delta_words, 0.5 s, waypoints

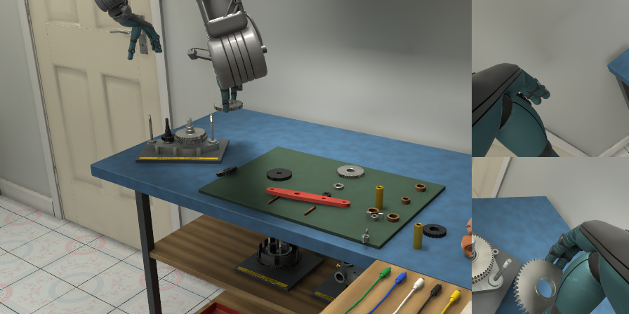R -44 511 1635, 0 100 1, 13 -1 99, 68, tips 15 4 124, 24 87 125, 7 87 125, -10 43 56. L -322 461 2059, 0 100 1, -70 1 -72, 96, tips 15 12 123, 21 -106 124, 4 -106 125, -13 -107 122. Base. Camera 1473, -2 38 92, 100 5 0

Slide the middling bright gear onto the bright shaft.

R left 109 up 4 away 43 tipaway 0 close 15t501529497i499487499m500487498r500500500 L right 0 B500500500
